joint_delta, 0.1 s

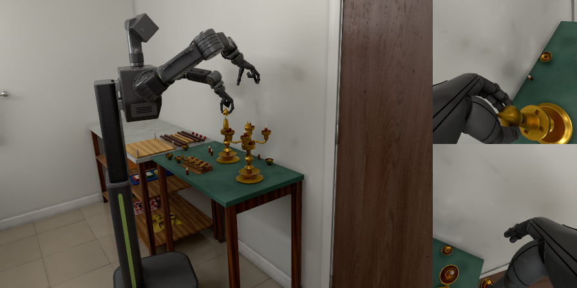R joints 127 32 -113 100 -94 68 -110, 561 -93 483, 0 0 -100, 100 0 0, 81, tips 13 -11 103, 20 89 104, 5 90 105, -8 34 56, -18 33 50. L joints 92 48 -98 107 69 -69 59, 528 168 294, -23 1 -97, -97 9 23, 26, tips 12 -19 104, 20 -57 105, 5 -57 105, -8 -34 48, -18 -35 43. Torso joints 860. Base. Camera -88 -1663 695, 27 92 -29, 95 -30 -6

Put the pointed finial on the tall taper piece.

Rt500500500i500500500m500500500r500500500l500500500 L498503499504493503504485t502483495i499511497m500509497r500500501l500500500 B500500500
